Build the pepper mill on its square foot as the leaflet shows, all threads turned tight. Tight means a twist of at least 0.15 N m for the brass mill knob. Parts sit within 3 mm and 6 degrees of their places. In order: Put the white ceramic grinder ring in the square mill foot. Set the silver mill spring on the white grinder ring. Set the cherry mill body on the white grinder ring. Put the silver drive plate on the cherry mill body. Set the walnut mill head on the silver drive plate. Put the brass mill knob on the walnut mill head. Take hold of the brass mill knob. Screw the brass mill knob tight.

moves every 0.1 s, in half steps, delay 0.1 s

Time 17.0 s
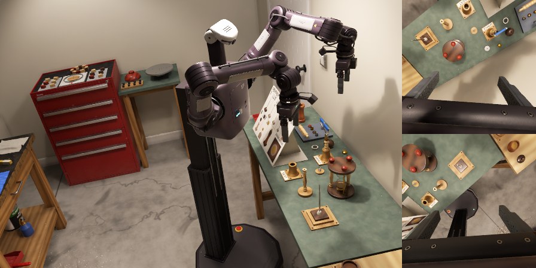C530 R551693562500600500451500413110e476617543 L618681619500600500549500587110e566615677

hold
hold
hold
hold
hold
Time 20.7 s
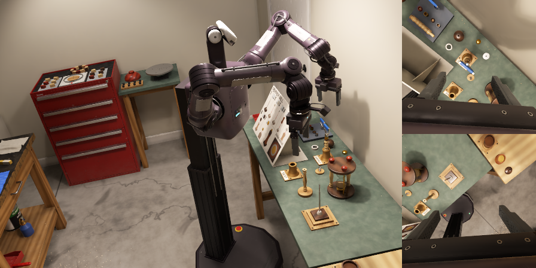C530 R555693539500600500451500413110e479618542 L616723664509599507563500423084e575634722

L509540531505574488496e501560550
L513538534503574488500e492572559
L514536534501576488496e482594571
L514534536499576488500e472618573
L516534540497574488495e459622566
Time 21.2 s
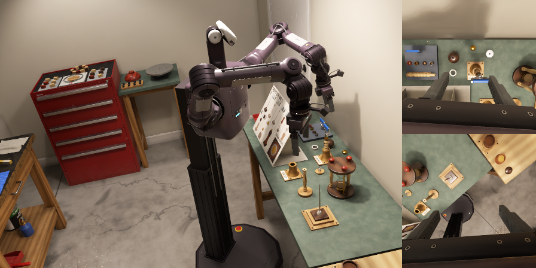C530 R555693539500600500451500413110e479618542 L620734673522597499496500400073e573655739

L515536544495574487500
L509538547493574487494e430592549
L499550544490574485500e419566542
L487564545488572483495e412546537
L472578537484568484500
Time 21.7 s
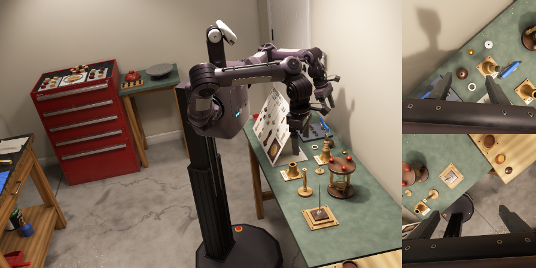C530 R556693539500600500451500413110e479618542 L624744684525594478438499422062e555683755

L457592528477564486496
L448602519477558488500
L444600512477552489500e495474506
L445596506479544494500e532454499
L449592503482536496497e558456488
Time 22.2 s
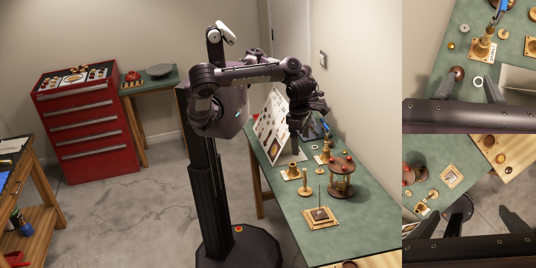C530 R555693539500600500451500413110e479618542 L613772693513583446403500476053e539686760

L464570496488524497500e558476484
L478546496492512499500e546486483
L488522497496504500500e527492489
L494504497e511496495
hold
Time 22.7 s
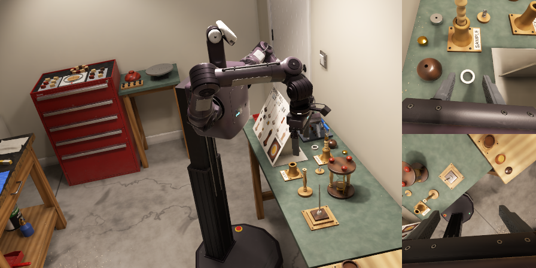C530 R556693539500600500451500413110e479618542 L605789693503576435400500495050e551679756

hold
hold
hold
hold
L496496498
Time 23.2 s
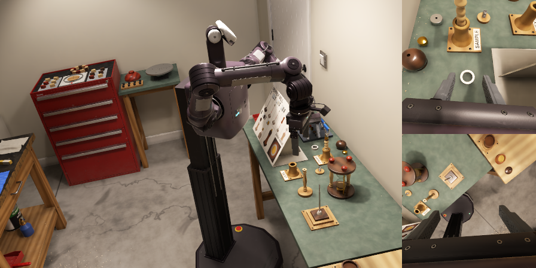C530 R555693539500600500451500413110e479618542 L604789692503576436400500495050e551679756

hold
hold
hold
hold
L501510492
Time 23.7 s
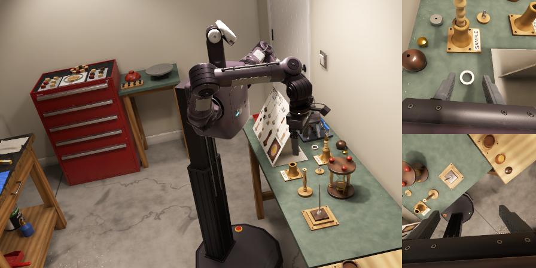C530 R555693539500600500451500413110e479618542 L604789692503576436400500495050e551679757

L502522482
L500536478
R496500498 L500544480
L500538486
L497528494e528508479
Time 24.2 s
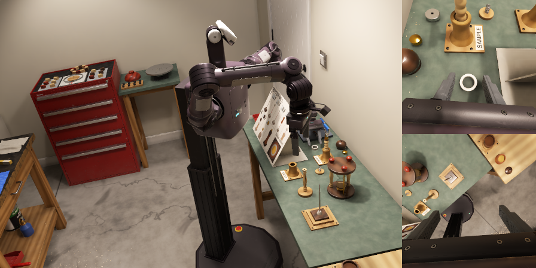C530 R556693539500600500451500413110e479618542 L605798688503576436400500495050e561680752

L496512500e511506489
Le502502496
L498498500
L498498500500500500460
L498498498500500500460
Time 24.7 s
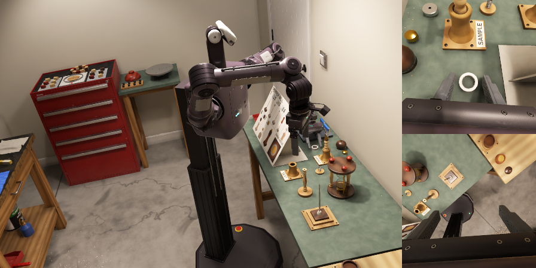C530 R555693539500600500451500413110e479618542 L605800687503576436400500495050e564681749

L498498498500500500460
L496498500
L496498502500500500460
L498498500500500500490
L498498500500500500490
L498498500500500498490
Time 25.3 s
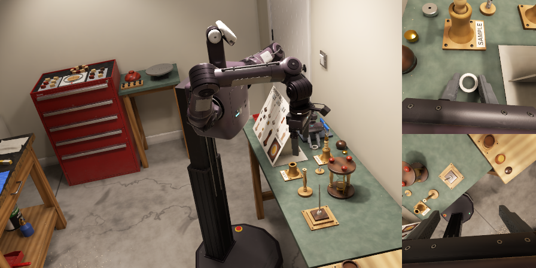C530 R555693539500600500451500413110e479618542 L605800687503576435400500495034e565681749

hold
hold
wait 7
L496476500
L496448500500502500500
Re508500501 L498416500500510500500e453480527
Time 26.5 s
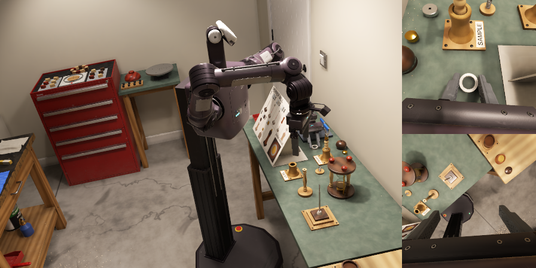C530 R556693539500600500451500413110e479618542 L605799688503576436400500495034e563680751

L496394500500516502500
L494382499500522502500
L497378492500526500500
L494380483500526500500
L491382471500522502500
